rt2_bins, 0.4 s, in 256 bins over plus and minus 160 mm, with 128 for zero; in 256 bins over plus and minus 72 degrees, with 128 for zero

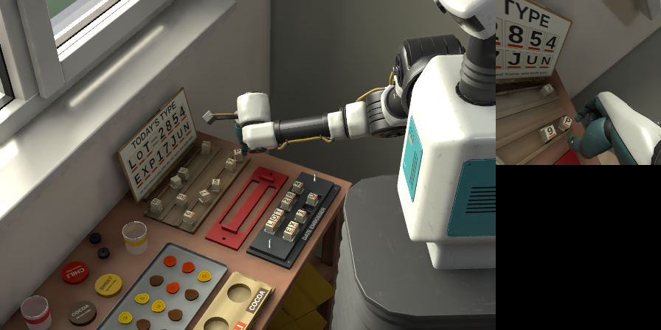R 326 -597 69, -1 0 -100, 11 -99 0, 14, tips 15 26 124, 16 68 125, 7 43 74, -10 40 66, -21 39 59. Base. Camera 333 821 1275, -1 -74 -67, -100 2 -1

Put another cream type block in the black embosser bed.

0 136 121 122 128 128 134 216 128 128 128 128 128 128 128 128 128 128 128 128 128 128 128 128 128 128
